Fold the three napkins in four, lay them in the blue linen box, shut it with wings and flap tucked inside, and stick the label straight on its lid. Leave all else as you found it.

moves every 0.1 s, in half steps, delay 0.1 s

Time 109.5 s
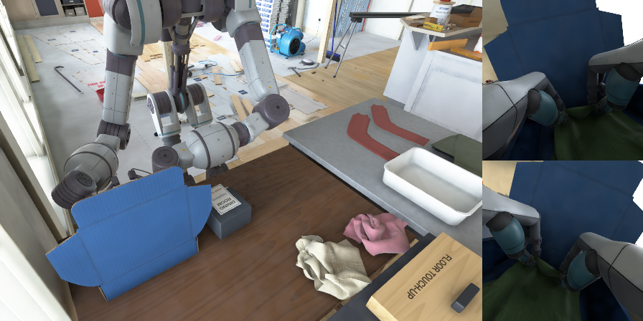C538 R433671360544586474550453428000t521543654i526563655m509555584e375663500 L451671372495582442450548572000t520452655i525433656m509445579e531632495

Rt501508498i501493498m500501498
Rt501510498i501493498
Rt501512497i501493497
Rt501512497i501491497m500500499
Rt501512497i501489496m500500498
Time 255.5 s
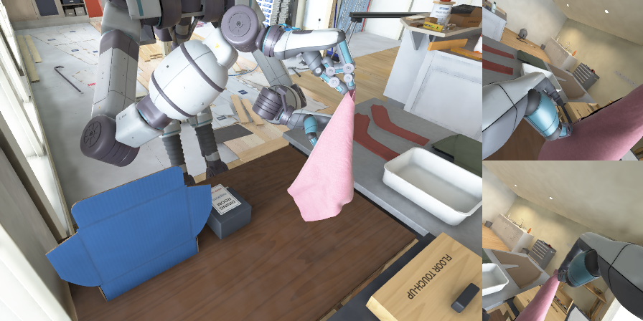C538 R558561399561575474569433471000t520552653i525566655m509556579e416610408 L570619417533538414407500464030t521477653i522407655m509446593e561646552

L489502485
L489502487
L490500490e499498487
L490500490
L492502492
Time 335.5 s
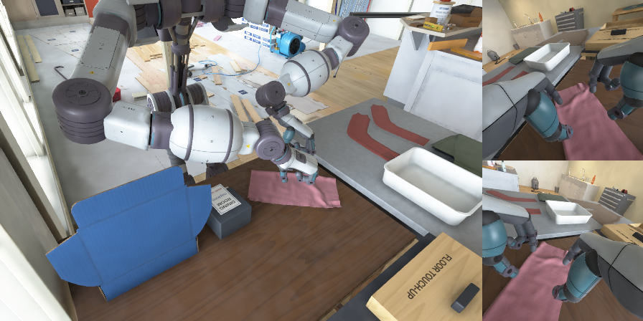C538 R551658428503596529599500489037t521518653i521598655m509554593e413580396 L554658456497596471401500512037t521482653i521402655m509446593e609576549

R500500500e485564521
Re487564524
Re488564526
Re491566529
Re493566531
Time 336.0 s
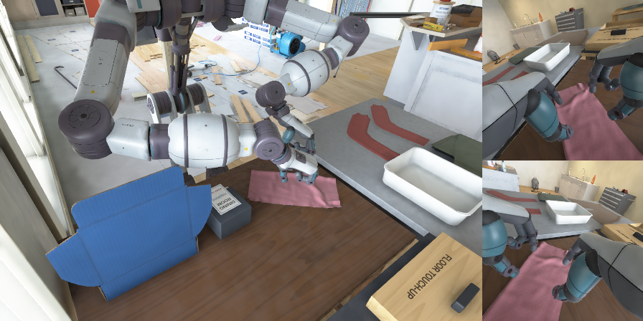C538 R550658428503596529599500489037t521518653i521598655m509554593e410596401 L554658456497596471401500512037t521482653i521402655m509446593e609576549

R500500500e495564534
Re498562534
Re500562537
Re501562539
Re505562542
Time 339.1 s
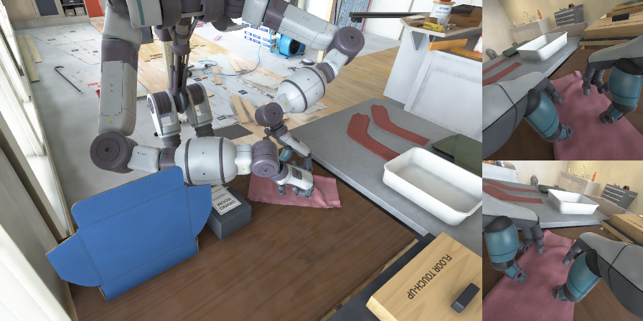C538 R551677432503596529599500488037t521518653i521598655m509554593e410631424 L554677455497596471401500512037t521482653i521402655m509446593e606585546

L500506498
Ri500500499 L500506498
hold
hold
Rt501499500i500499500
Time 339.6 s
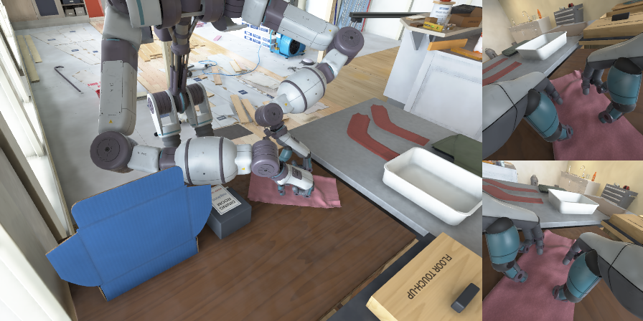C538 R551677432503596529599500488037t521519653i521598654m509554593e410631424 L554677454496596471401500512037t521482653i521402655m509446593e606585546

hold
Lt501500500
R500506502t500501500i500498500 Lt500497500i500502500
Rt500504500i500495500 Lt500494500i500506500
hold
Ri500496500 Li500506500
Rt501504500i501496500 Lt500495500i501506500
R502506500t501504500i501496500 Li501507500
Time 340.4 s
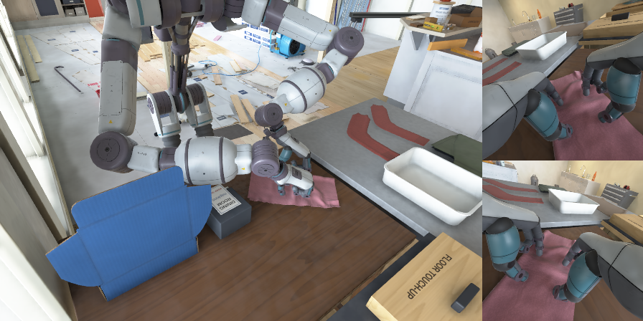C538 R551677432503596529599500488034t521519653i521594654m509554593e410631424 L553677454496596471401500512032t521479653i521407655m509446593e606585546

Ri500496500 Lt500495500i501507500
Rt500505500i500496500 Lt500494500i501507500
Li501507500
Rt500505500i500496500 Lt500493500i501507500
Rt500505500 Lt500493500i501506500
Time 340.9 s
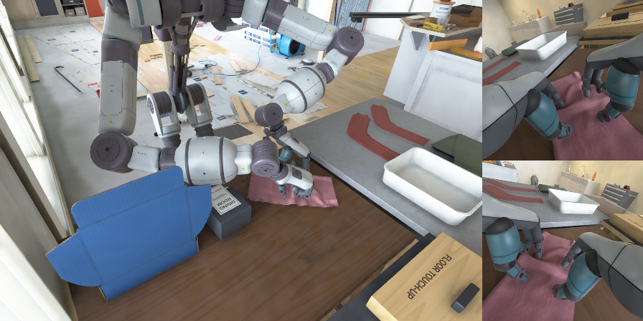C538 R551677432503596529599500488030t521521653i522589654m509554593e410631424 L553677454496596471401499512026t521478654i523417655m509446593e606585546

Rt500505500i500497500 Lt500492500i501506500
Rt500505500i501496500 Lt500492499i501506500
R502508500t500506500 Lt499491499i500506500
Ri500496501 Lt499491499i500506500
R502506500t500507500 Li500506500
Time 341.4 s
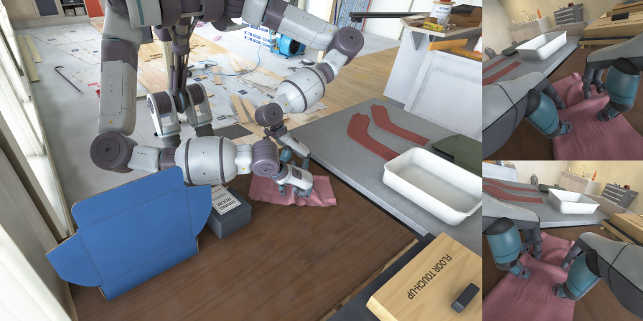C538 R551677432503596529599501488026t522523654i523584654m509554593e410631424 L553677454496596471401499512015t522472654i524426655m509446593e606585546

Ri500496500 Lt499493500i501507500
Rt500506500i501493500 Lt499493499i501507499
Rt499506500 Lt499492499i501507498
Rt499506500i501494500 Lt499492499
R502508500t499508500i501494500
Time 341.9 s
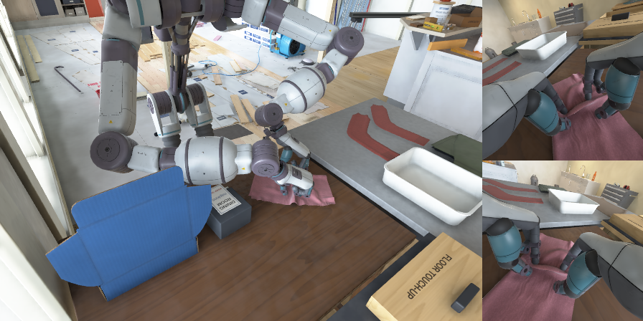C538 R551677432503596529599500488017t522529654i523577655m509554593e410631424 L553677454496596471401499512003t522465654i525436655m509446593e606585546

Rt499508499i500494500 Lt499494500
Rt499510499i500494500 L504508501t499494500
R502508500t499510499i501494500 Lt499493499
R502506500i501493499 L504508499t499491499
Rt499508499i501493499 Lt499491499i499496501
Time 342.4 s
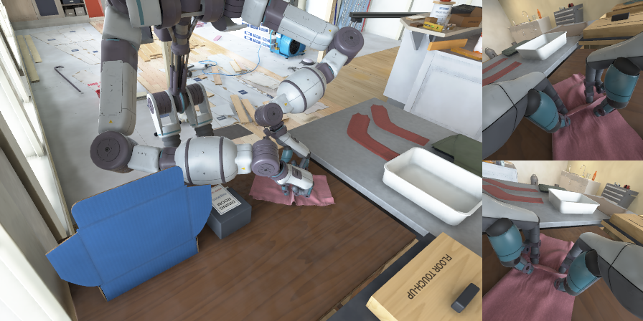C538 R551677432503596529599501488006t522536654i524569656m509554593e410631424 L553677454496596471401500512000t522460654i525438654m509446593e606585546

Rt499508499i501494499 L504506499
R502508498 Lt499491499
Rt499507499 Lt499492499
Rt499507499 Lt499492499
Rt499508499 L502508500t499491499
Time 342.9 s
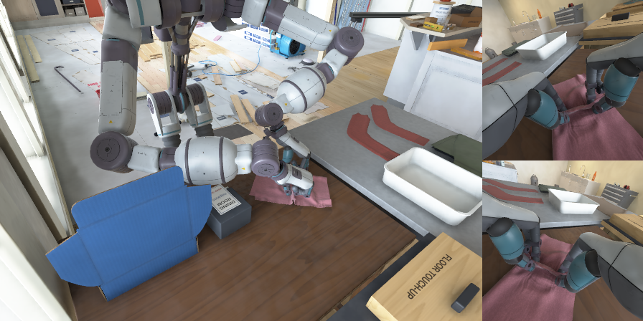C538 R551677432503596529599500488000t523542654i526563655m509554593e410631424 L553677454496596471401500512000t522454654i525432655m509446593e606585546

Rt499508499 Lt499494498i500503499
Rt499505499i500499500 Lt500491497i501507498m500500498
Rt499509497i500495498m500500498 L504508499t500488496i502512497m500501496
Rt499513496i501490497m500499496 Lt500487496
Rt500515496i502489496 Li502512496m500500496
Rm500500496 L504506501500500500500t500485496i502512496m500500496
Rm500500496 Lm500500496
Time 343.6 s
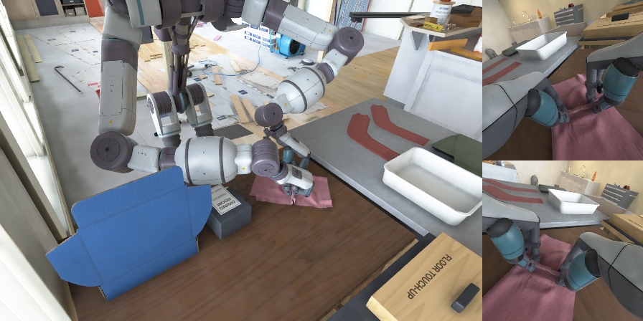C538 R551677432503596529599500488000t523543654i525563655m509554590e410631424 L553677454496596471401500512000t522453655i525433656m509447589e606585546

R502506500m500500496 L502508498m500500496
Rm500500496 Lm500500496
Rm500500496 Lm500500496
Rm500500496 L502506500m500500497
R502508498m500500496 Lm500499497
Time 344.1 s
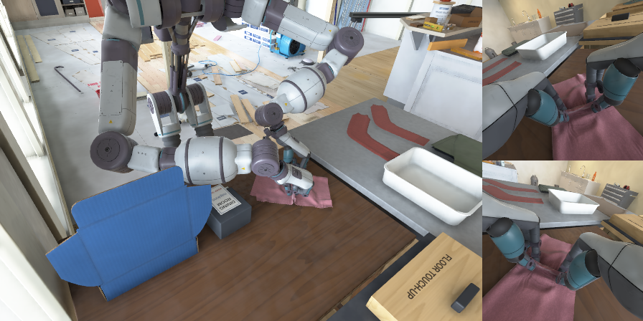C538 R551677432503596529599500488000t523545654i525564655m509554584e410631424 L553677454496596471401499512000t522451655i525432656m509447582e606585546

Rm500501497
L502508498m500498498
R500508500m500502499
Rm500501499
hold
L502506500
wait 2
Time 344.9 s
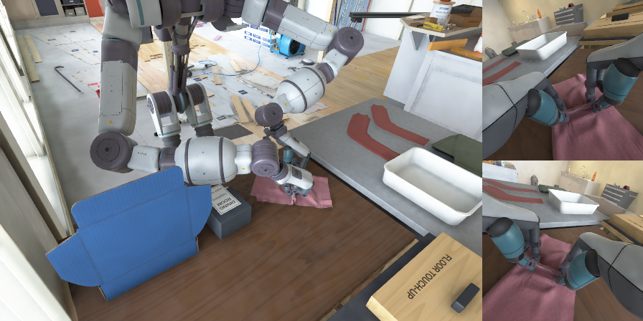C538 R551677432503596529599500488000t523545654i525565655m509556579e410631424 L553677454496596471401500512000t522451655i525431656m509444579e606585546

L502508498
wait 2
R502502498 L504500501
R502494498 L504492501
R502484498 L504482499
R500476498t500512497i502490497 L502474500t500489497i501511497
R498470500t499509498i501492498m500500501 L502470500t500492498i501508498m500500502
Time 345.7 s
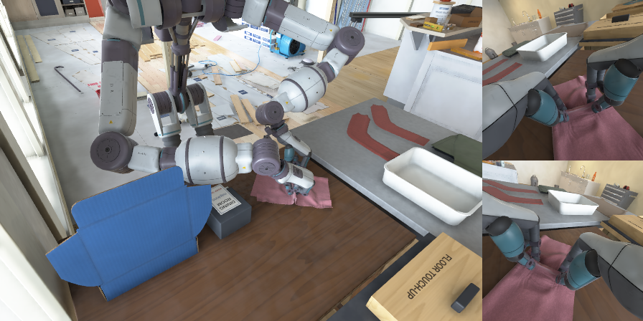C538 R552675432503596529599500488000t522545654i525565655m509556579e410631424 L554675454496596471401500512000t522451655i524431656m509444579e606585547

R498466500502498498500t499508498i500493498m500500503 L500468502500498498500m500501503e505480497
R500462498i500493498m500499504 L500462500t500491497i501508498m500501504
R500460498 L500460498
R500460500m500499502 L502458498502500500500m500500502
R500456500m500500502 L500458500m500500502e508478502
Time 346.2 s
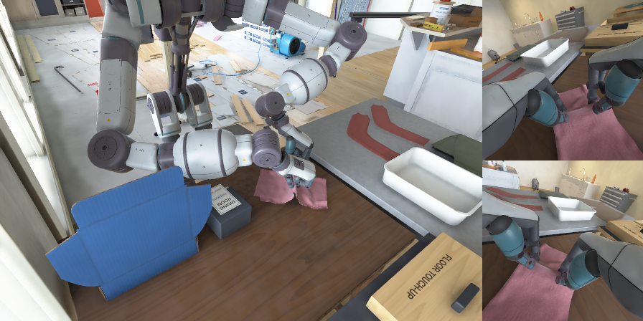C538 R551666432504595530599499489000t522544655i525564655m509555583e410628422 L554666454497596471401501511000t522452655i524432656m509445583e607580548

R500458500 L498460500i501508498e506476499
R500464502 L500464500e506480499
R500468500 L500468498e504484501
R500474502 L500474500e504488501
R502476500 L500476498
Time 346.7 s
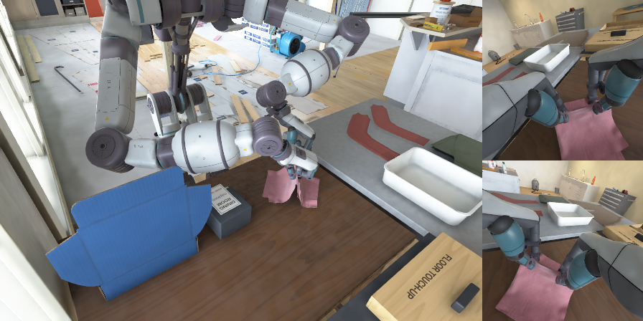C538 R551656432504595529599500489000t522544655i525564655m509555584e411625419 L554656454497596471401500511000t522453655i525433656m509445584e609575548

R502482502 L498482500
L498490500
R500494500
hold
hold
hold
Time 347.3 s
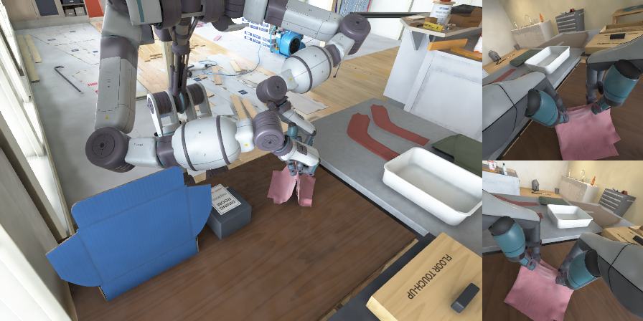C538 R551653432504595530599500489000t522544655i525564655m509555584e412624418 L554653454497596471401500511000t522453655i525433656m509445584e609574548

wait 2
R500500500 L500500500
R500494500 L500494500
R500484500 L500484500
R500474500 L500474500
R500468500498502502500 L500468500
R500466500 L500466500e505478503
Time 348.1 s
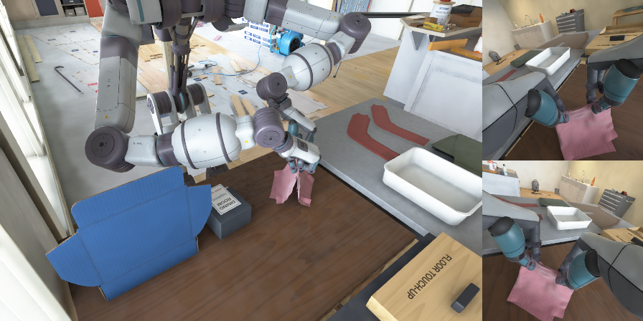C538 R551649432504595529599499489000t522544655i525564655m509555584e412623417 L554649454497596471401500511000t522453655i525433656m509445584e609573548

R500468500 L500468500e505478503
R500472500 L498472500e506482501
R500480502 L498480502500500500500e503490503
R500488500 L500488500
R500494500
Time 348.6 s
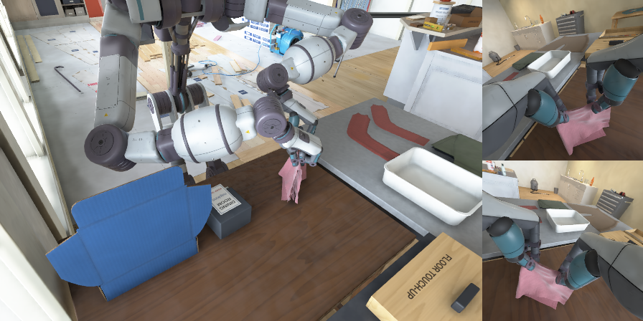C538 R551642432503596529599500488000t522544655i525564655m509555584e413620415 L554642454497596471401500511000t522453655i525433656m509445584e610569549

hold
hold
hold
hold
hold
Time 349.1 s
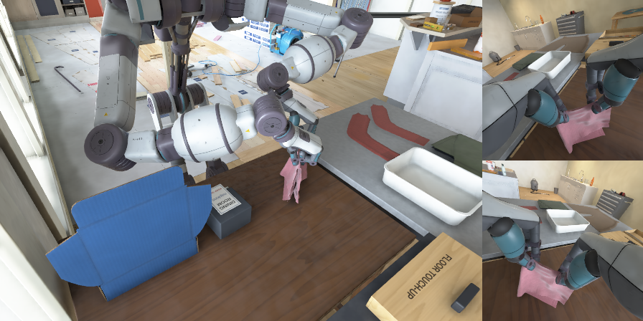C538 R551642432503596529599500488000t522544655i525564655m509555584e413620415 L554642454497596471401500511000t522453655i525433656m509445584e610568549

hold
hold
hold
hold
hold
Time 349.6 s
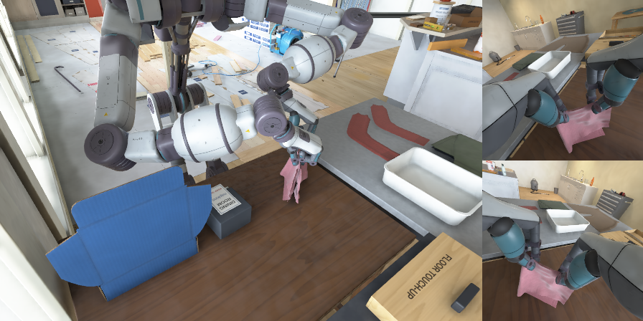C538 R551642432503596529599500488000t522544655i525564655m509555584e413620415 L554642454497596471401500511000t522453655i525433656m509445584e610568549

hold
hold
hold
hold
hold
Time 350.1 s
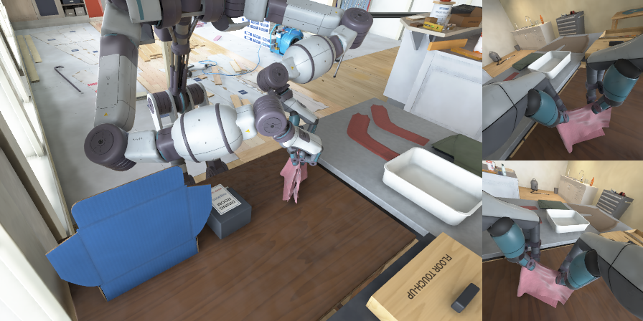C538 R551642432503596529599500488000t522544655i525564655m509555584e413620415 L554642454497596471401500511000t522453655i525433656m509445584e610568549

R500498500 L500498500500502502500
R496488499500502500500 L498486500500504502500
R494474501500506500500 L498474500500506500500
R492466500500508500500 L498466500498506500500
R492466500500508500500 L498466500500508500500
R492466498502506500500 L498466500500508500500e506476510
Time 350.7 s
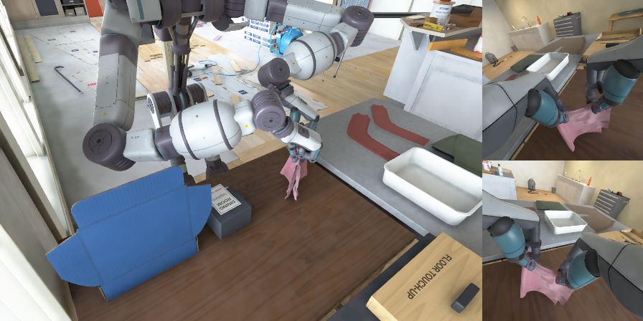C538 R550638432504596528599500485000t522544655i525564655m509555584e413619415 L554638454495596471401500515000t522453655i525433656m509445584e611566550

R492468498502506500500 L498468498500508500500e505474505
R494480499 L498480498
R498492500
hold
hold
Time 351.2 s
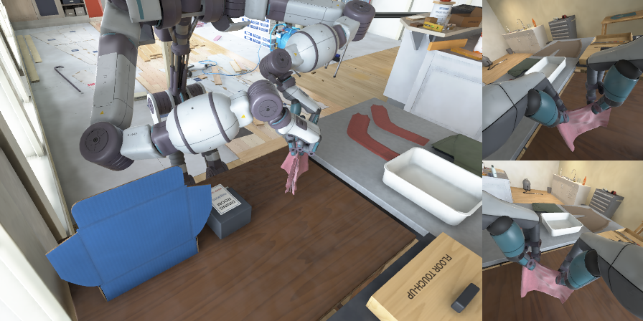C538 R549632432506596529598500481000t522544655i525564655m509555584e412617413 L553632454494595471402500519000t522453655i525433656m509445584e612562552

hold
hold
Re504516511
Re513542532
Rt500509497i501493498e522562550
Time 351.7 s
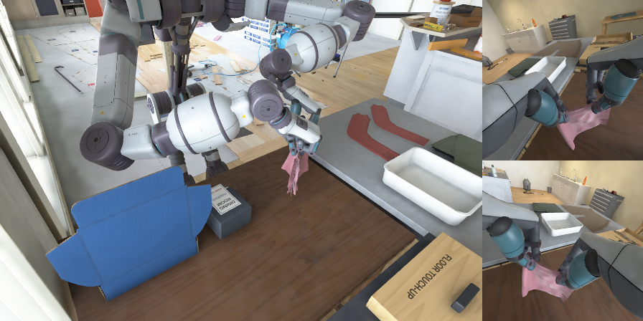C538 R549632432505596529598500481000t522544655i525564655m509555584e412618414 L553632454494595471402500519000t522453655i525433656m509445584e612562552

Re528566558
Rt500510497i501492497e532564560
Rt500511497i502491497m500500498e535560563 L500500502
Rt500512497i502490497m500500497e539558566
Rt500513496i502489496m500500497e542554567
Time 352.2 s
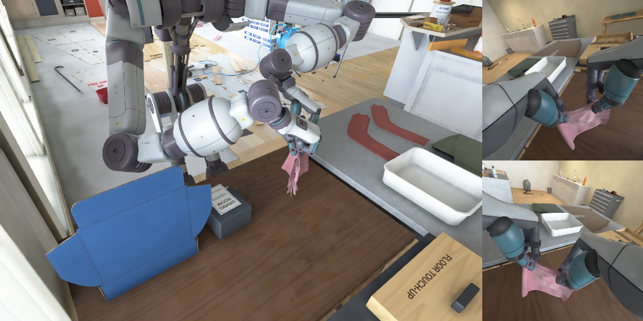C538 R549632432506595530598500481000t522545654i525565655m509555584e419634427 L553632454494596471402500519000t522453655i525433656m509445584e612562552

Ri502488496m500501497e546550570
Rt500515496e548546570
Rm500501498e537530553
Ri501489496
Rt500513496i501490496
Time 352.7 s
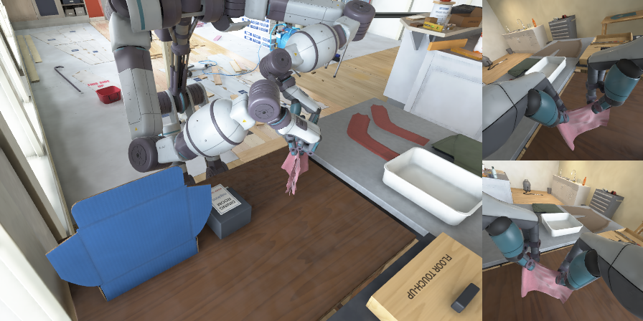C538 R549632432506595530598500481000t522544655i526564655m509556580e430645444 L553632454494596471402500519000t522453655i525433656m509445584e612562552

Rt500510497i501492497
Rt500510497i501493498m500499502
Rm500499504
hold
Rm500500503
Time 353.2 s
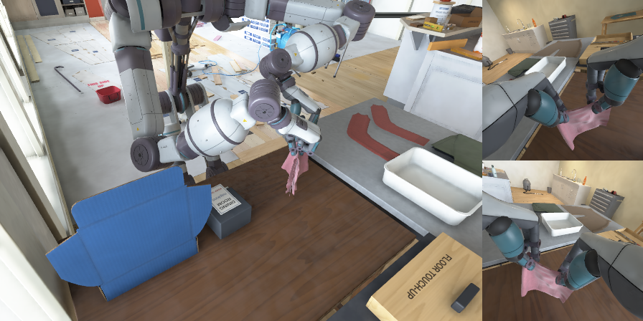C538 R549632432505596529598500481000t522544655i525564655m509555581e430645444 L553632454494596471402500519000t522453655i525433656m509445584e612562552

hold
hold
hold
hold
hold
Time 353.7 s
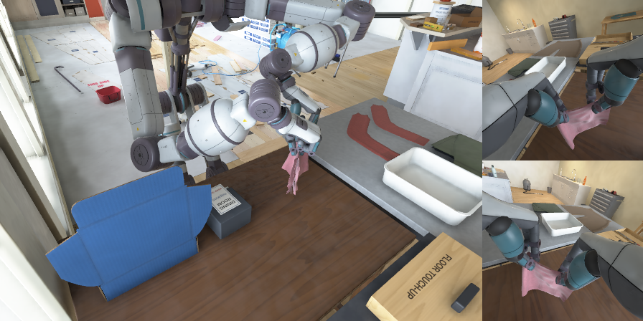C538 R549632432505596529598500481000t522544654i525564655m509555584e430645444 L553632454494596471402500519000t522453655i525433656m509445584e612562552

hold
hold
hold
hold
R485488495500506500500 L492486492500506500500
R470474489500512500500 L481474485500512500500
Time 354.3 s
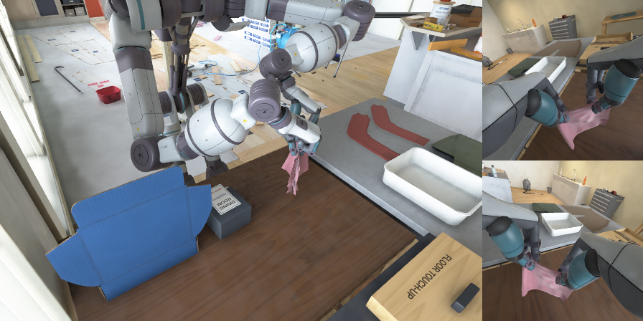C538 R549632432505596529598500481000t522544654i525564655m509555584e430645444 L553632454494596471402500519000t522453655i525433656m509445584e612562552

R460466487498514500500 L473466482500514500500
R460468487500514500500 L471468483500514500500
R460470487500514500500 L473470482500514500500
R460472487500516500500 L473472482500516500500e498480481
R458476486500516500500 L471474481500516500500e499480479
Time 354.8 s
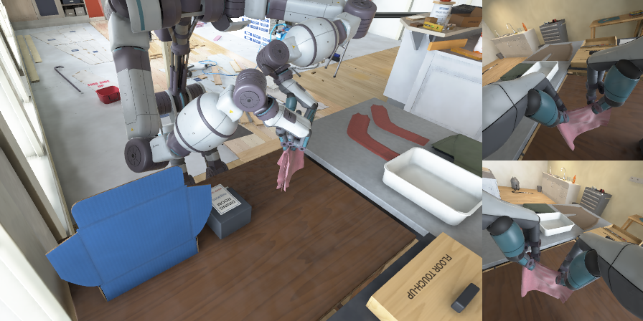C538 R540625429509596528595500470000t522544654i525564655m509555584e425645443 L547625450491596472405500530000t522453655i525433656m509445584e611559549

R456476486500516500500 L469474481500516500500e497482479
R456478486500514502500 L467478480500514500500e497488479
R454482484500514502500 L466482480500516500500e495490478
R454488484500514502500e472506504 L466488480500514502500e494494474
R454490486500514500500 L464490480500514502500e494494472
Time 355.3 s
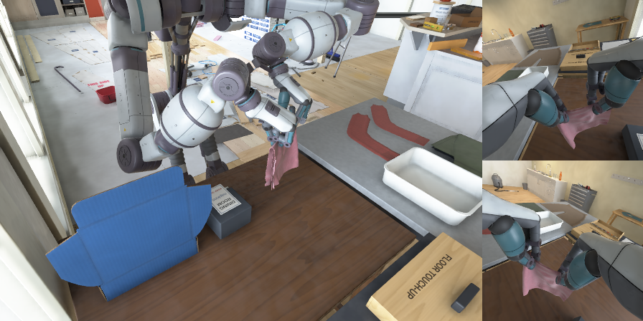C538 R530619426513596526590499457000t522544654i525564655m509555584e418646442 L539619446488596474410500543000t522453655i525433656m509445584e610555543

R452492487500512500500 L464492480500512500500
R450492485500512500500 L460492479500514500500
R446492484500512502500 L456492478500514500500
R444494483500512502500 L454494477500512500500e486496460
R444494483500512500500 L454494477500512500500e485494458
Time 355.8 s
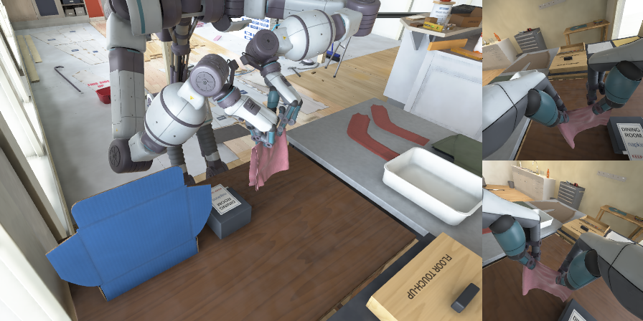C538 R517617422516596524585499447000t522544654i525564655m509555584e410648444 L529617441484596475415500553000t522453655i525433656m509445584e608554535

R444496483500514500500 L454494477500512500500e485494458
R442500483502514502500e440494493 L452498477500514502500e484502460
R445496481500512502500e425480479 L450496475498514502500e483500457
R444496475500512500500e426480483 L451496473498512500500
R444500475500510500500 L451500473500510500500
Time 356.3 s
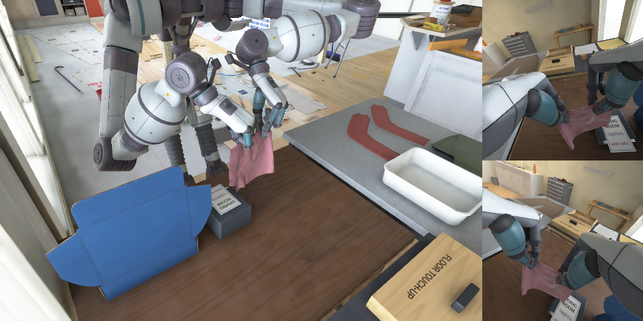C538 R503616418518596522578499438000t522544654i525564655m509555584e396646443 L517616435481595477422500562000t522453655i525433656m509445584e604553524

R444502475502508500500 L451500471500508500500
R446500474500506500500 L452500469500508500500
R446500474500506500500 L452500469500508500500e471500448
R445500473500508500500 L450500468500508500500e469496448
R443500471500508502500 L448498468500506502500e467496447
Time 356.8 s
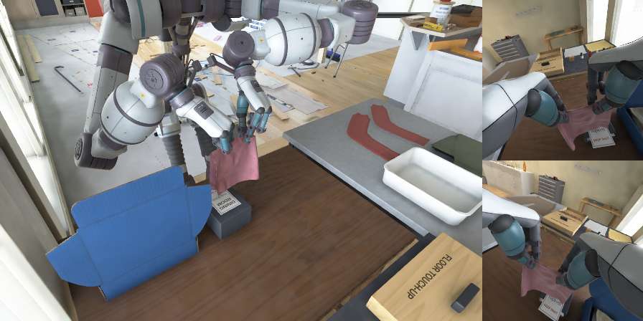C538 R490616412520596521574499432000t522544654i525564655m509555584e382645445 L505616428480596479427500568000t522453655i525433656m509445584e597555511

R443502471500508502500 L446500467500506502500e466504449
R443500469500506500500 L448500466500508500500e464504451
R443500469500506500500 L448500466498508500500e463502453
R443500469500508500500 L448500468498506500500e463502453
R443500471500508500500 L448500468500506500500e463504455
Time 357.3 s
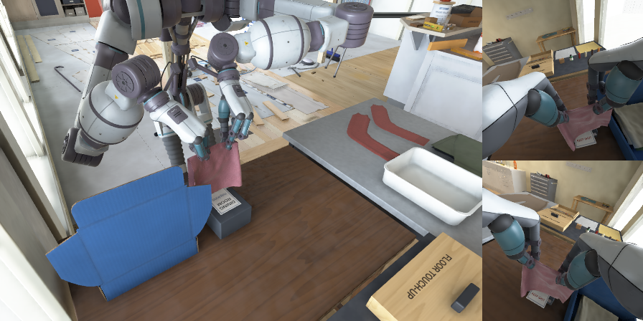C538 R475616404522596520569499428000t522544654i525564655m509555584e370643448 L492615419479596480431500572000t522453655i525433656m509445584e589554498

R445500473500508500500 L448500468500508500500e463502457
R445500473500506502500 L450500468500508500500e464502459
R444502475500506502500 L449500470500508502500t500489497i501508498e464502461
R446500478500506502500 L449498470498506502500e463502463
R445500480500506502500 L449498472498506502500
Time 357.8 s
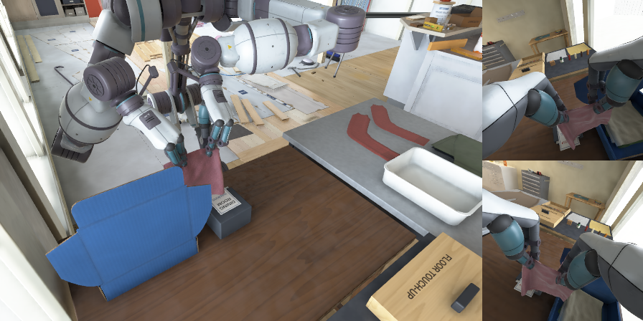C538 R461616397522596518565499424000t522544654i525564655m509555584e361642452 L478616412478596482436500577000t522453655i525433656m509445584e579555487

R443500479497506503500 L448500476498504502500
R442502483497506503500 L447502480497504503500
R442500485497504503500e470496522 L444500483497504503500e464508469
R441500489497504503500 L444500485497504505500e463504471
R441500491497504503500 L443500487495504505500
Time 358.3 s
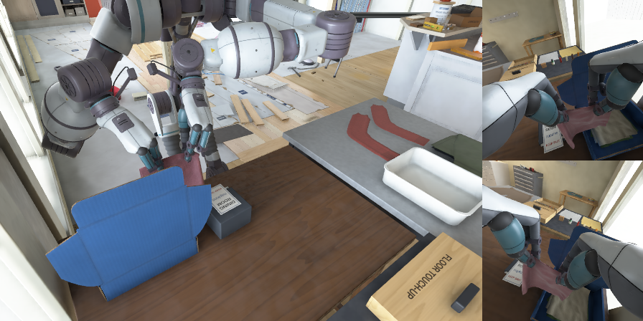C538 R447616393521596516561499421000t522544654i525564655m509555584e352640458 L465616406475595481439500579000t521452655i524432656m509445584e570557479

R442502493499504506500 L444502494
R444502496499504506500 L444502496497504503500
R445502498497502505500 L446502496497504503500e464508476
R446504502497502503500 L447504498497504503500e466506478
R448502505497502503500 L452502504497502503500e466504478
